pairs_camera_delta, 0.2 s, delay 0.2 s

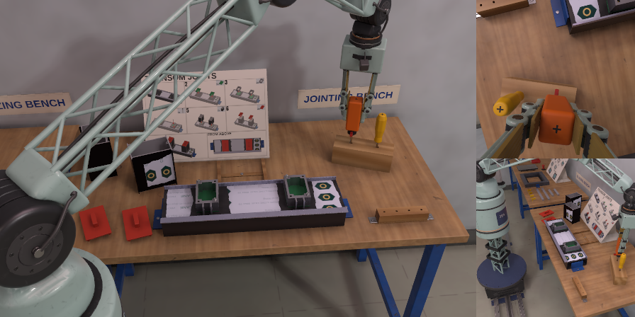R 368 -145 1484, 2 79 61, -95 -17 26, 41. Base. Camera 993, -3 -79 -61

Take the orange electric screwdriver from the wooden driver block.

position x=-2 y=-50 z=-39 rotation rx=+0.0 ry=+0.0 rz=+0.1 grip=-9 | base forward=+0 left=+0 turn_left=+0.0
